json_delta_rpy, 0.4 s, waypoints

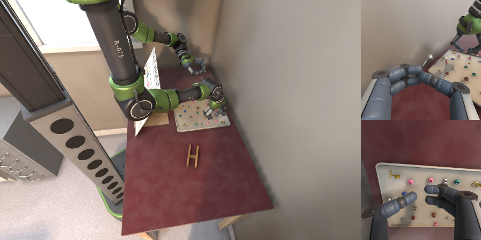R 489 -257 46, -1 8 -100, -94 32 4, 13, tips 0 -15 129, 12 15 131, -12 15 131. L 612 -36 162, 39 -86 -34, -90 -27 -34, 0, tips 0 3 128, 12 -6 131, -12 -6 131. Base. Camera -38 -600 732, 42 49 -77, 78 -63 2

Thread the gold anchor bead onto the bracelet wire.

{"right": {"position": {"x": -13.7, "y": 42.6, "z": -6.0}, "rotation": {"roll": -4.3, "pitch": -0.9, "yaw": 6.6}, "grip": 0.11, "thumb": {"thumb_x": 0.0, "thumb_y": -0.3, "thumb_z": 0.4}, "index": {"index_x": 0.0, "index_y": 0.8, "index_z": 0.5}, "middle": {"middle_x": 0.0, "middle_y": 0.8, "middle_z": 0.5}}, "left": {"position": {"x": 4.1, "y": 36.5, "z": 35.0}, "rotation": {"roll": -8.0, "pitch": -10.9, "yaw": -4.9}, "thumb": {"thumb_x": 0.0, "thumb_y": -7.0, "thumb_z": -4.9}, "index": {"index_x": 0.0, "index_y": 6.9, "index_z": -4.0}, "middle": {"middle_x": 0.0, "middle_y": 7.0, "middle_z": -4.0}}}
